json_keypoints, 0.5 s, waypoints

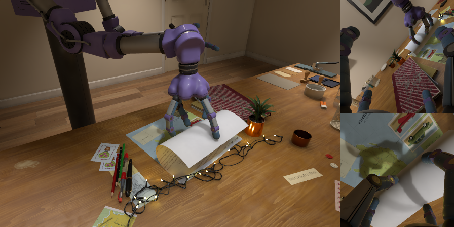R 751 -332 82, 10 -6 -99, 85 -51 12, 102, tips 0 -10 179, 79 0 179, 0 112 178, -80 0 179. L 677 65 223, 53 -85 -7, -85 -53 -2, 195, tips 0 110 179, 110 0 179, 0 -110 179, -110 0 179. Camera 864 -955 505, -24 82 -52, 96 29 2
{"right": {"points": [738.4, -324.4, 200.9, 698.8, -300.6, 74.4, 803.0, -363.1, 89.2], "thumb": [0.0, -10.0, 178.7], "index": [79.4, -0.2, 179.0], "middle": [0.0, 112.0, 178.3], "ring": [-79.6, -0.1, 179.0]}, "left": {"points": [613.5, 166.5, 231.5, 585.5, 8.1, 221.1, 768.3, 121.8, 225.1], "thumb": [0.0, 109.8, 178.8], "index": [109.9, 0.0, 178.8], "middle": [0.0, -109.9, 178.8], "ring": [-109.9, 0.0, 178.8]}}

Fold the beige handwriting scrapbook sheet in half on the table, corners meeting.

{"right": {"points": [735.7, -322.7, 175.1, 711.6, -307.9, 43.2, 813.5, -369.2, 75.2], "thumb": [0.0, -9.9, 178.6], "index": [79.7, -0.2, 179.0], "middle": [0.0, 113.2, 177.8], "ring": [-79.4, -0.1, 179.0]}, "left": {"points": [613.5, 166.4, 231.5, 585.6, 7.9, 221.0, 768.4, 121.8, 225.1]}}
